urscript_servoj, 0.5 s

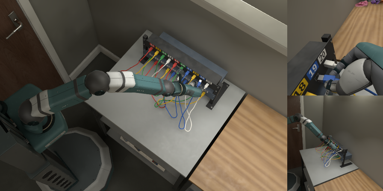R joints 29 59 72 -5 68, 771 -345 1008, 71 25 -66, 23 -97 -12, 2, tips 15 34 124, 16 58 125, 7 45 63. Torso joints 722. Base. Camera 129 -672 2480, 25 30 -92, 75 -66 -1
servoj([0.4983, 1.0211, 1.2648, -0.0788, 1.1839])
rq_move(250)
set_thumb([0.015, 0.034, 0.124])
set_index([0.016, 0.058, 0.125])
set_middle([0.007, 0.045, 0.063])
set_torso([0.722])
set_base([0.000, 0.000, 0.0000])

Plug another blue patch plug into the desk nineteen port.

servoj([0.4942, 1.0370, 1.2317, -0.0613, 1.1858])
rq_move(255)
set_thumb([0.017, 0.051, 0.118])
set_index([0.019, 0.042, 0.119])
set_base([0.000, 0.000, 0.0002])
